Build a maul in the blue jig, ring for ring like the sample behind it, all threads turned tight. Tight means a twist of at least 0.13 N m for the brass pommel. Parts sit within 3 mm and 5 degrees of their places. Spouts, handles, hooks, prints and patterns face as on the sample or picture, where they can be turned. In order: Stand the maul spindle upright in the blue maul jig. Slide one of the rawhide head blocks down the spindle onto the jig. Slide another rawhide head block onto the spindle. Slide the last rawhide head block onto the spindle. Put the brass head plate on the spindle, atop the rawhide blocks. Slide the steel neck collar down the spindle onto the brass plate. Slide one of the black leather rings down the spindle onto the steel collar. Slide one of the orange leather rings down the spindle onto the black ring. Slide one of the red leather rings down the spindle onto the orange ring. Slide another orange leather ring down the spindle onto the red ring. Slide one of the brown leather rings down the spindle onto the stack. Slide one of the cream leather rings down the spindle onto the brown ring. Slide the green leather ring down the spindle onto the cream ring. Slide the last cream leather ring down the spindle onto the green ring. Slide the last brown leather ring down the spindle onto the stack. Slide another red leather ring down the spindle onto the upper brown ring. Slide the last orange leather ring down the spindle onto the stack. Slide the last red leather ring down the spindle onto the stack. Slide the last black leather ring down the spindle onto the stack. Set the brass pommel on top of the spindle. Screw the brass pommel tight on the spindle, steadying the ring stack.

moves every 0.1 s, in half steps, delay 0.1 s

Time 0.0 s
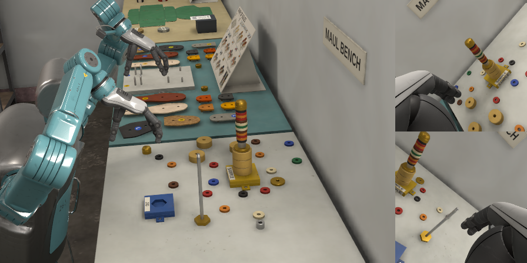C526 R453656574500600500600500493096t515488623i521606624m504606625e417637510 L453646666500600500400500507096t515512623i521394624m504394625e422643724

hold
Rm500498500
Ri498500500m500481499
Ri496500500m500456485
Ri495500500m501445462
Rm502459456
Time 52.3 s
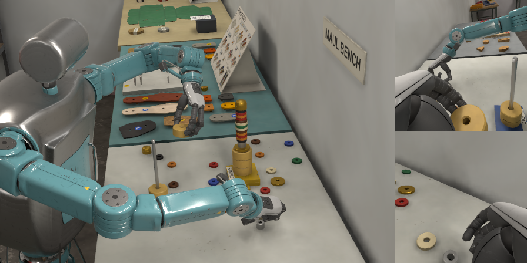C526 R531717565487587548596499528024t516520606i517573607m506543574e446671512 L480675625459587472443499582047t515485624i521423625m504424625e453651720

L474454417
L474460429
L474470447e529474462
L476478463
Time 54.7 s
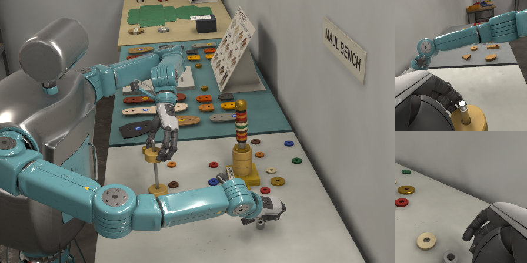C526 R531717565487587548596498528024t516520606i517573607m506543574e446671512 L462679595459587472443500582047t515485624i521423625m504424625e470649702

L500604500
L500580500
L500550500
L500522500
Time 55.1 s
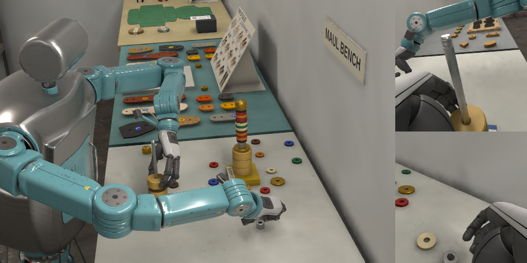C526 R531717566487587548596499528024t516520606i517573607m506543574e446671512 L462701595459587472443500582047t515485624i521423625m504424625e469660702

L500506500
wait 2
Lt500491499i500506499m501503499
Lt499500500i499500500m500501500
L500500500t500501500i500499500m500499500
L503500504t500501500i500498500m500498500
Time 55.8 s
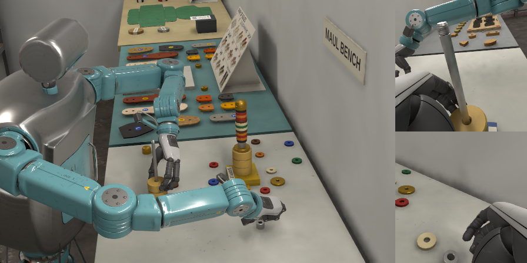C526 R531718566487587548596498528024t516520606i517573607m506543574e446671512 L462702595459587471443500582049t515487624i521422625m504424625e469662703

L518500514t500501500i500498500m500497500
L536498523t500502500i500497500m500497500e487486520
L549494533t500504500i500495500m500494500
L554492539t500503500i500496500
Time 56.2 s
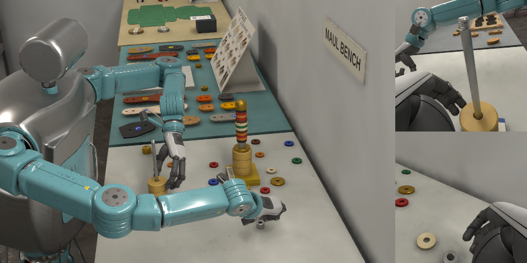C526 R531717565487587548596498528024t516520606i517573607m506543574e446671513 L466702598459587472443500582053t516488624i521420625m504421625e467660705

L550488535
L540486527
L522490515
hold
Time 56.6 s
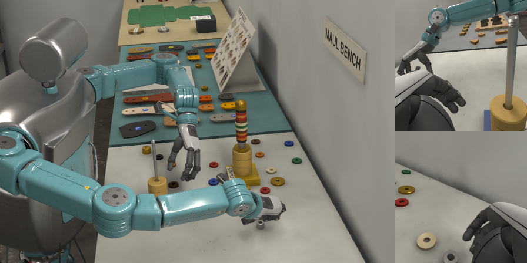C526 R531717566487586549596498528024t516520606i517573607m506543574e446671513 L477700606459587471443500582060t516491624i521416625m504416625e464659709

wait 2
Li500498500m500501501
Lt500505501i499493501m500513496
Lt499513501i496486501m501532480
Lt500518499i495483499m502537461
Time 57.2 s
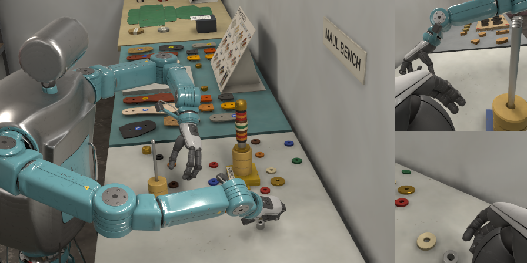C526 R531717566487587548596498528024t516520606i517573607m506543574e446671513 L477700606459587472443500582061t515492624i521413625m504419624e464658710

Lt500516498i495486498m502525457
hold
Lm501501489
Lm500500496
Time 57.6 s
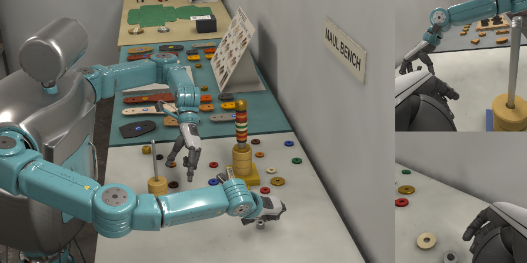C526 R531717566487587548596498528024t516520606i517573607m506543574e446671513 L477700606459587472443500582071t515511623i515395624m506456579e464658710

hold
L510492501500496500500t500495501i500505501
L527474502500490500500t500489501i500511501
L547454503500482500500t500488501i500513501
L565436505498474502500t500489499i500509499
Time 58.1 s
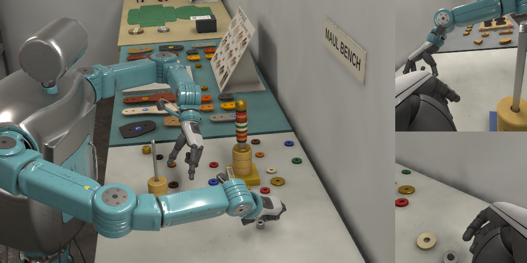C526 R531717566487587548596498528024t516520606i517573607m506543574e446671513 L480697606460587470440500580063t515507624i515402626m506456575e464657710

L578426505498468502500t500489493i500509490
L582422506498468500500t500487486i500511484e509464491
L582422506498468500500t501490492i500505496m500500499e512462484
L580422507498468500500t500494498i501504499m500500498e513462480
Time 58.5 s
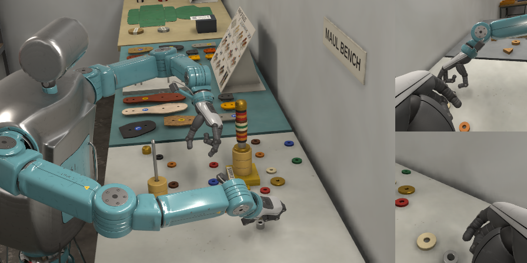C526 R531718566487587548596498528024t516520606i517573607m506543574e446671513 L496682607466586461424500566039t516491618i515418617m506456575e465651708

L580422507498468500500t500498495i501501495m500501500
L580422507498468500500t499497495i500502497m500501500
L582426508498468500500t500493495i500505499m500500497
L586430510498468500500t499502500i499498500m500499500
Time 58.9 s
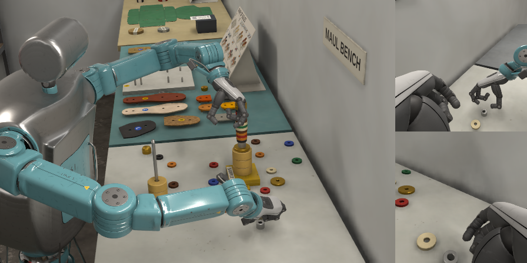C526 R531717566487587548596498528024t516520606i517573607m506543574e446671513 L513665608476585453411500546031t516485611i516421612m506457574e468644703

L591442515498472500500t500500501i500502498m500499500
L596458523498478500500t500504499i500496497m500500502
L596490533498488500500t500500499i500499500
L587530542496500501500t500496498i500504499m500500498
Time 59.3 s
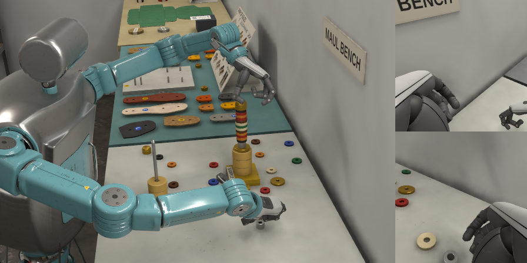C526 R531717565487587548596498528024t516520606i517573607m506543574e446671513 L533653611485584448404499527030t515484610i516422612m506456573e473639695

L569566547496514501500t500501500i500500499m500500501e512536486
L551588545496522499500t500498500i500503498m500500499e511546490
L536600541496524499500t500503500i500497499m500500502e510554488
L527606536496524499500i500498499m500500501e510556482
